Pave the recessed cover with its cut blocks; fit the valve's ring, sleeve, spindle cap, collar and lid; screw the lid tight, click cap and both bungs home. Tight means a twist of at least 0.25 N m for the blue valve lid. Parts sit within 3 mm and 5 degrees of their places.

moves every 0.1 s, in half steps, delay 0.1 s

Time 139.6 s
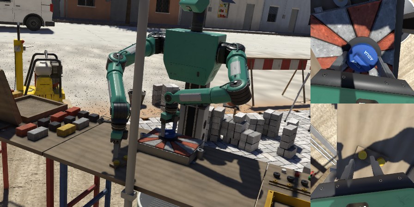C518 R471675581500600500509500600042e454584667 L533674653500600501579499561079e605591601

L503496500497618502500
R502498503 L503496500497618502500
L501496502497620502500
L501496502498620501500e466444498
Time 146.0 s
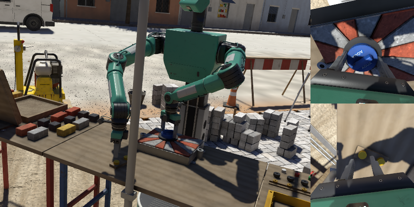C518 R471675582500600500509500600042e455584667 L533675653500600500563500422079e593573599

L498496501498534501500e488480501
L500496503498516501500
L500496503500512500500
L500496503500512500500
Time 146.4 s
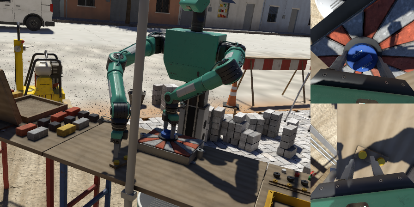C518 R471675581500600500509500600042e455584667 L533675653500600500539500408079e589568600

L500496503500512500500
L500496503500514500500
L500496503500514500500
L500496503500512500500
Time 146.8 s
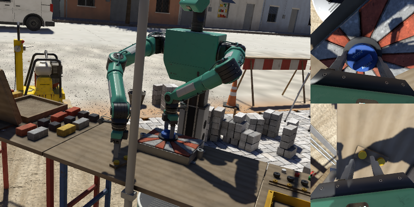C518 R471675582500600500509500600042e455584667 L533675653500600500530500405079e589567600

L500496503500514500500
L501498502500500500500
hold
hold
hold
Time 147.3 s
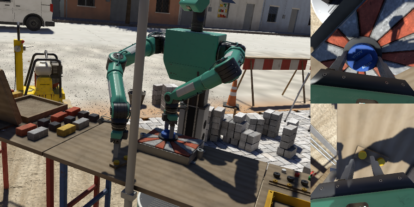C518 R471675582500600500509500600042e455584667 L533675653500600500526500403079e588567600

hold
L501498502500498500500
L501498502500500500500
L501498502500502500500
hold
L501498502500504500500
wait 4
L501498502500504503512
hold
L501498502500504500500
hold
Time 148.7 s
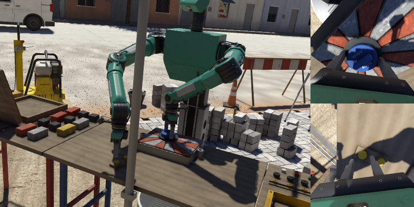C518 R471675582500600500509500600042e455584667 L533675653499600500525500403091e589567600

hold
L502500503500500500500
L502486503
L501460502
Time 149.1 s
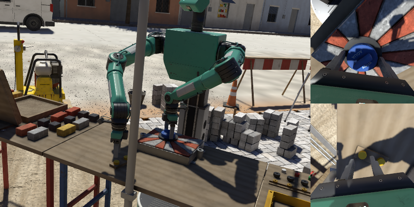C518 R471675582500600500509500600042e455584667 L533675653500600500524500403091e588566600

L502442499500496500500
L504438492500490500500
R502504503 L507448480500468500500
R502518503 L510468467500438500500
